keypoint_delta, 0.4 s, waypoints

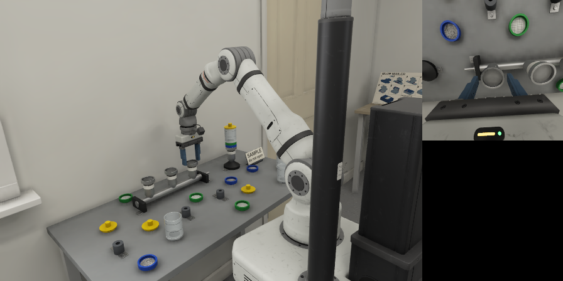R -113 470 1222, 1 100 0, -72 0 -69, 64. Base. Camera 585, -2 30 95, 100 6 0

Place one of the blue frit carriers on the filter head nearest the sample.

R548468506506500504496500495 B500500500
